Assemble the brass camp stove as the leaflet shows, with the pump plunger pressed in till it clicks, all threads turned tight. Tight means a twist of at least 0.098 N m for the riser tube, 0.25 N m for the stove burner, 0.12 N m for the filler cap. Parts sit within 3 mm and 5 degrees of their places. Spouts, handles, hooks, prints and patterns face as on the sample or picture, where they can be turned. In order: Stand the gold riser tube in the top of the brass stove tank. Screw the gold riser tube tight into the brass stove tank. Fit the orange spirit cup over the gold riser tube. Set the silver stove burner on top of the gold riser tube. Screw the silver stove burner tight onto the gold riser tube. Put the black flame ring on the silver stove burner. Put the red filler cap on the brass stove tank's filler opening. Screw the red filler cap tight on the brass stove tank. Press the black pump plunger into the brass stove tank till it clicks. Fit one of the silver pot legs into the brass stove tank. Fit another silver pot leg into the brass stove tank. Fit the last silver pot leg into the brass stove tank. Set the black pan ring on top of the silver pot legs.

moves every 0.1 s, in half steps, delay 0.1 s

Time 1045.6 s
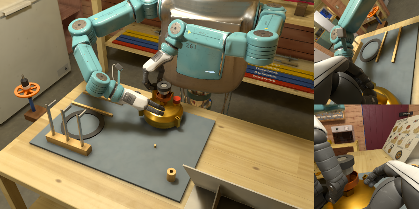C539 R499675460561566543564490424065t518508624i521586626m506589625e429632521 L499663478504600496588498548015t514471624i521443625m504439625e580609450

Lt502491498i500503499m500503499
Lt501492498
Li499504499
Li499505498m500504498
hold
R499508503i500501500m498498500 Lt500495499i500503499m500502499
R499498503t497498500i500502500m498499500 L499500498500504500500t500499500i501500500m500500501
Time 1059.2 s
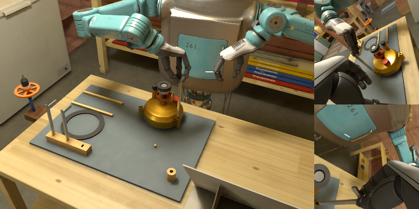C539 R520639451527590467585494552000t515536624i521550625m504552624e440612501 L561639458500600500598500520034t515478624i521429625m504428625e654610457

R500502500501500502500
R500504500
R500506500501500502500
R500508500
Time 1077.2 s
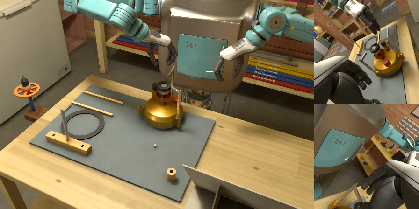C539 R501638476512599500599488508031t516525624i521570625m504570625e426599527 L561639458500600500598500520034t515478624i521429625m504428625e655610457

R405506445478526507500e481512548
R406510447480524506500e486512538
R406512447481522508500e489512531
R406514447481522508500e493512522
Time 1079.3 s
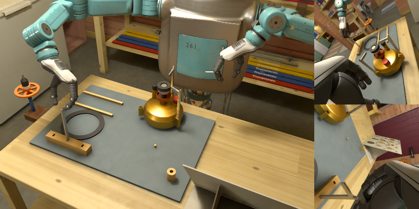C539 R427648431480588458591500458031t515524624i521570625m504569625e424607528 L561639458500600500598500520034t515478624i521429625m504428625e655610457

R503528508498500501500
R502530503t500505500i500495500m500495500
R501524502t500504500i500495500m500495500
R501516502t500504500i500495500m500495500
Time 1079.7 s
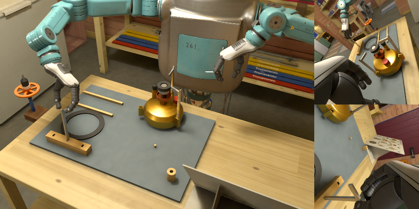C539 R427654432480588457591500458020t516530624i521564625m504564625e424609529 L561639458500600500598500520034t515478624i521429625m504428625e655610457

R500508500499502498500t499504500i500495500m500495500
R500502500499504498500t499505500i500495500m500495500
R500500500500500500500t500505500i500495500m500495500
Rt500505500i500495500m500495500
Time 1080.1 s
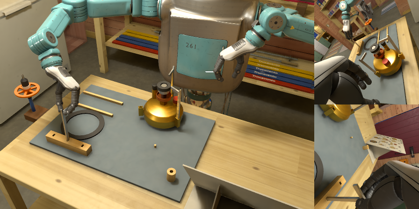C539 R427655432480588457590499456009t515535625i521558626m504558625e423610530 L561639458500600500598500520034t515478624i521429625m504428625e655610457

R500500500501498502500t500505500i500494500m500495500
Rt500505500i500494500m500495500
Rt500504498i500497498m500499499
Rt501511496i499494497m501498498
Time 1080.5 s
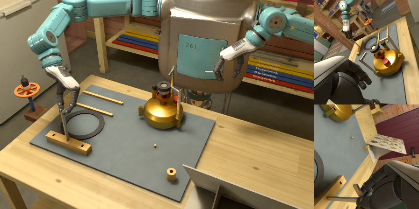C539 R427655432479588457590501457002t515537625i521554626m504554626e424610530 L561639458500600500598500520034t515478624i521429625m504428625e655610457

Rt502518493i499491495m501496497
R500494500
R501484502t502517493i500489495m500494497
R501468502
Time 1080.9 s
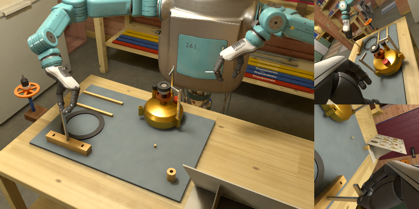C539 R427654432479588457590501457000t515539624i521554625m504554625e424609530 L561639458500600500598500520034t515478624i521429625m504428625e655610457

R501450502t502516494i499489496
R501446502
R501458502e502478503
R501478502
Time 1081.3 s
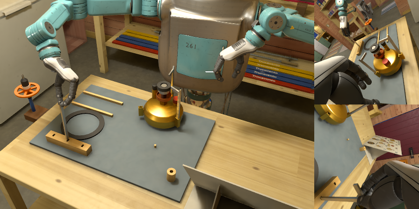C539 R427645432479588457591500458000t515539624i521554625m504554625e424606530 L561639458500600500598500520034t515478624i521429625m504428625e654610457

R500490500
hold
hold
hold
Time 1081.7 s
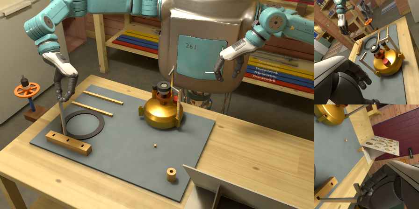C539 R427643432479588457591500457000t515539624i521554626m504554625e424605530 L561639458500600500598500520034t515478624i521429625m504428625e654610457

R504500507
R508498516
R511496531
R514496543
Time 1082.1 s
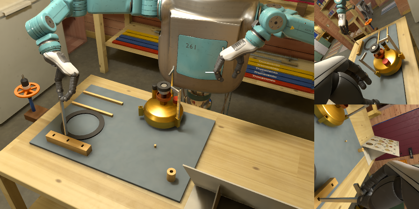C539 R429643436479588457590501457000t515539624i521554626m504554625e423605533 L561639458500600500598500520034t515478624i521429625m504428625e654610457

R514500551
R512502552
R508502538
R505502523
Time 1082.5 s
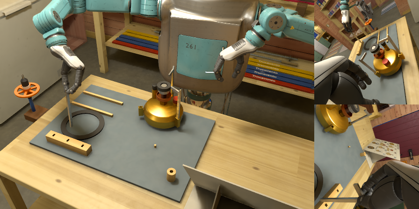C539 R431643445479588457590501457000t515539624i521554626m504554625e421607544 L561639458500600500598500520034t515478624i521429625m504428625e654610457

R504500509
R502500503
hold
hold
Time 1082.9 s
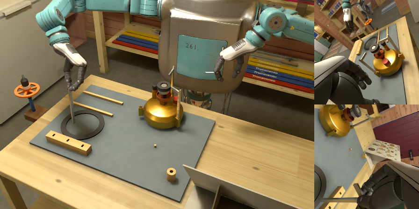C539 R432643447479588457590500457000t515539624i521554626m504554625e420607545 L561639458500600500598500520034t515478624i521429625m504428625e654610457

B498496496
B491486484
B481474468
B474465456
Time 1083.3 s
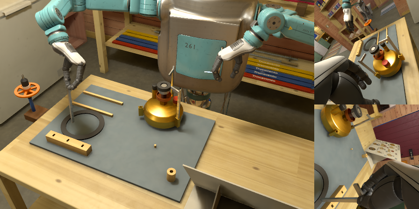C539 R423643457477588459588501453000t515539624i521554626m504554625e416607557 L553639462500600501599500516034t515478624i521429625m504428625e645610458

B472462453
B476466459
B483476471
B493490488
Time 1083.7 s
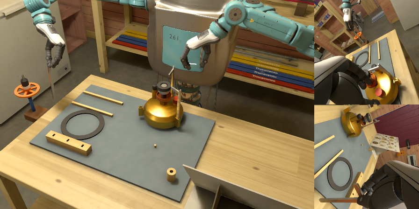C539 R402643489473588461582500443000t515539624i521554626m504554625e407607589 L532639478501600500600499504034t515478624i521429625m504428625e622610462

hold
hold
hold
hold
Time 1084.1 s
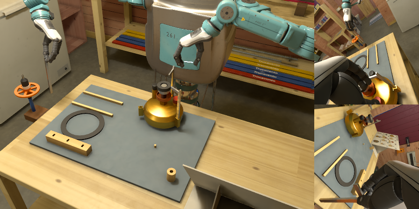C539 R401643490472588461582501443000t515539624i521554626m504554625e407607589 L531639479500600500600500503034t515478624i521429625m504428625e622610462

hold
hold
hold
hold
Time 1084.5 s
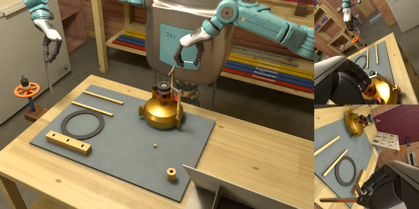C539 R401643490472588461582501443000t515539624i521554626m504554625e407607589 L531639479500600500600500503034t515478624i521429625m504428625e622610462

R509498497500502500500 L506500495
R523496492500506500500 L515500484
R546492485500510500500 L527500470
R566490480501516499500 L538500456
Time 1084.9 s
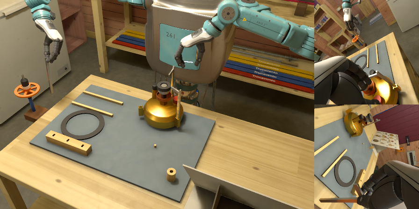C539 R406642489471588463579501439000t515539624i521554626m504554625e407607589 L533639476500600500600500503034t515478624i521429625m504428625e626611464

R584490476500520497500 L552500441
R599488474500524497500 L560500433
R606488472500524497500e504470469 L563500427
R604488471500524497500 L563500427
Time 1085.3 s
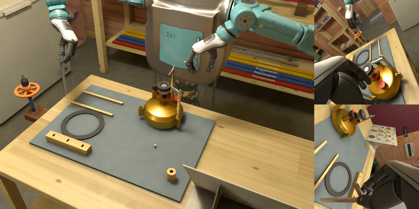C539 R425640484466589468569500427000t515539624i521554626m504554625e407603584 L545639462500600500600500503034t515478624i521429625m504428625e636613471

R603488472499524496500 L556500437
R603488472499524496500 L546500449
R603486470500522497500t501516494i499488495 L532500464
R602484468500522497500e534452411 L519500477
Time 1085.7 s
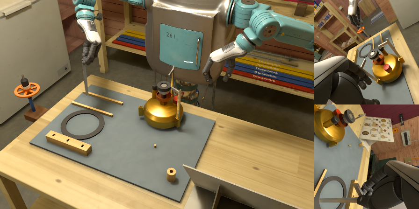C539 R447637478463589474556499417000t515539624i521554626m504554625e410595570 L555639451500600500600500503034t515478624i521429625m504428625e641614475

R602482468500522497500e544452407 L509500489500502500500
R602482468497522497500e551456408
R602484465497522497500e563460406
R600484464500522497500e575458408
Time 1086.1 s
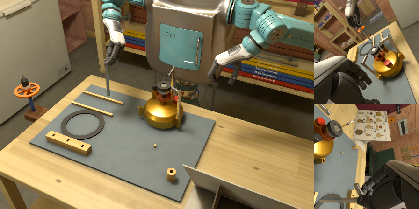C539 R465634472461589478544498410000t515539624i521554625m504554625e421585550 L556639450500600500600500502034t515478624i521429625m504428625e641614475

R596488465500524497500
R587494468497526497500
R570508476497526497500
R549518485499526499500
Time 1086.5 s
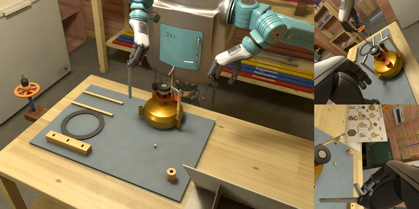C539 R486633464459590486524497403000t515539624i521554625m504554625e438580533 L556639450500600500600500502034t515478624i521429625m504428625e641614475

R526524492499518499500
R511522498499508499500
R503514500
R500506500500500500500
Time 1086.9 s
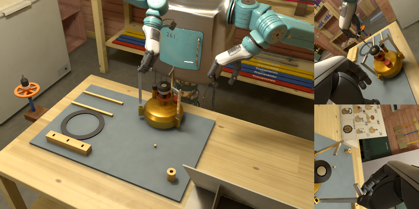C539 R490637464458590490516496401000t515539624i521554625m504554625e443581529 L556639450500600500600500502034t515478624i521429625m504428625e641614475

hold
hold
hold
R500504500
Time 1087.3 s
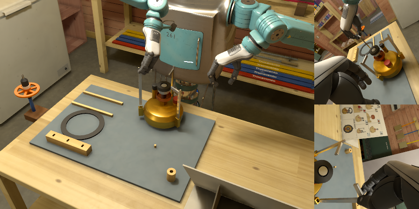C539 R490638464458590490516496401000t515539624i521554625m504554625e443581529 L556639450500600500600500502034t515478624i521429625m504428625e641614475

R500510500
R500514500e503502497
R500512500500502500500e506498497
R500510500
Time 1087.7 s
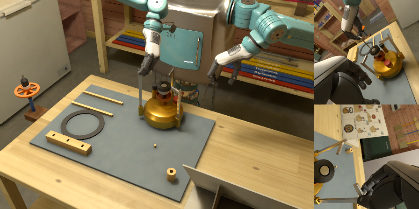C539 R490640463458590490516496401000t515539624i521554625m504554625e443582528 L556639450500600500600500502034t515478624i521429625m504428625e641614475

R500508500
R500506500
hold
hold
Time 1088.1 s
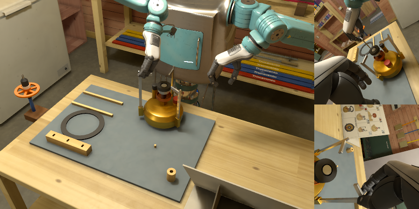C539 R490641463458590490515496401000t515539624i521554625m504554625e443582528 L556639450500600500600500502034t515478624i521429625m504428625e641614475

hold
R500510500
R500522500
R500530500
R500530500
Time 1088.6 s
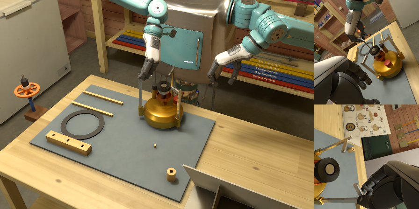C539 R490645463458590490515496401000t515539624i521554625m504554625e443584527 L556639450500600500600500502034t515478624i521429625m504428625e641614475

R500524500
R500520500
hold
hold
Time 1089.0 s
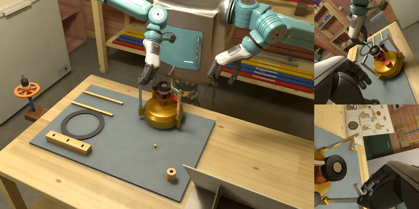C539 R490649463458590490515496401000t515539624i521554625m504554625e443587526 L556639450500600500600500502034t515478624i521429625m504428625e641614475

hold
R500500500500502500500t500508498i500494498m500497499
Rt499500500i500499500m500499500
Rt500499500i500501500m500501500
R500498500t500499500i500502500m500502500
R500490500500498500500t500499500i500503500m500503500
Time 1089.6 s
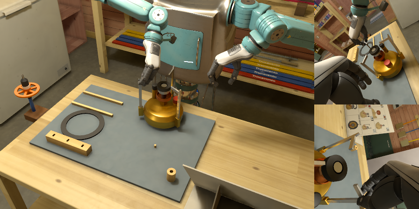C539 R490649463458590490514496401003t515537625i521555626m504555625e443587525 L556639450500600500600500502034t515478624i521429625m504428625e641614475

R499478501t500498500i500503500m500503500
R496464504502494496500t500494500i500507500m500506500
R490456507503490492500e473480530
R477460519505486487500
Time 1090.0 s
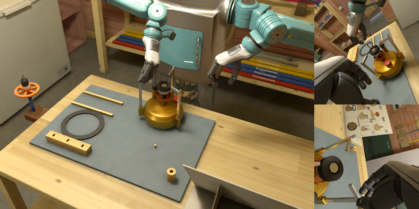C539 R489643464461592489518496402014t515532625i521561626m504561625e440584529 L556639450500600500600500502034t515478624i521429625m504428625e641614475

R463468534506480483500
R450482555508476479500
R439494573509472475500
R438500583514470474500
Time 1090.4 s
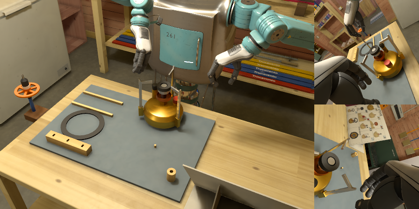C539 R480638475477597489534497406017t515531625i521563626m504562625e423587546 L556639450500600500600500502034t515478624i521429625m504428625e642614475

R440502586516468474500e425544616
R449502578518468475500e446542603
R457500562515472478500e465536582
R469502543512480483500
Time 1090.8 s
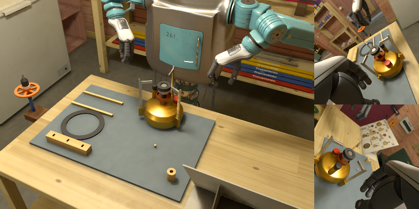C539 R470638490494600495552499414017t515531625i521563626m504562625e411596567 L556639450500600500600500502034t515478624i521429625m504428625e642614475

R479502525509488492500
R490502512
hold
hold
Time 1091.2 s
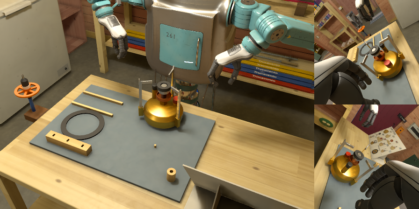C539 R467639495500600499558500419017t515531625i521563626m504562625e409598571 L556639450500600500600500502034t515478624i521429625m504428625e641614475

hold
Rm501501500
hold
Lt500504501i500495502m501504498
Lt499514502i498484503m501517487
Lt500525501i496476501m501524471
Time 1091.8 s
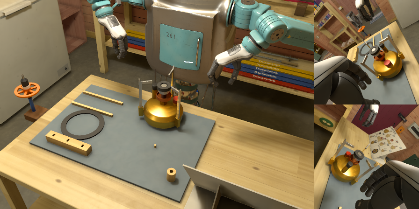C539 R467639495500600500558500419017t515531625i521563626m505563625e409598571 L556639450500600500600500502039t515482625i520423627m504434622e641614475

Lt500529498i495473497m502523456
Lt501522497i496481496m501513467
Li498489497m501504479
hold
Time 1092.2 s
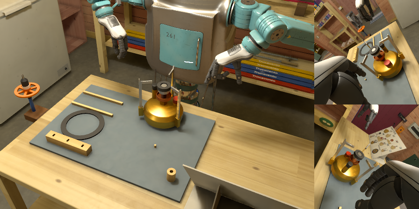C539 R467639495500600500558500419017t515531625i521563626m505563625e409598571 L556639450500600500600500502069t515511624i515396624m506457579e641614475

Lm500499495
hold
Rt500495501i500506501m500496497
Rt500483502i499520502m500485485
Rt500468501i496534500m501482468
